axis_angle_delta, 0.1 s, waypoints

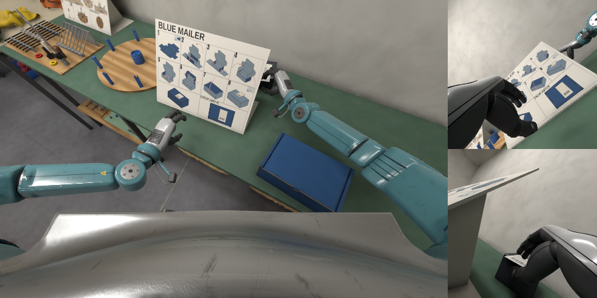R 667 -165 893, 62 48 -62, 71 1 71, 28, tips 15 25 124, 21 68 125, 4 69 126. L 443 148 902, 66 -23 -72, -68 23 -69, 44, tips 15 -18 125, 21 -76 125, 4 -76 125. Base. Head 0 63. Camera 123 0 1367, 45 0 -89, 0 -100 0

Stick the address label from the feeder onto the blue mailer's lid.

right position: 2.9 0.6 -1.3; rotation: 0.01 0.96 0.29 0.4; gripper: 2.8; thumb: 0.0 -0.1 0.0; index: 0.0 0.0 0.0; middle: 0.0 0.0 0.0
left position: 0.0 0.0 0.0; rotation: -0.06 -0.39 0.92 0.9; gripper: 4.5; thumb: 0.0 0.0 0.0; index: 0.0 0.0 0.0; middle: 0.0 0.0 0.0
base: -0.1 0.0 0.0
head: 0.0 -0.1
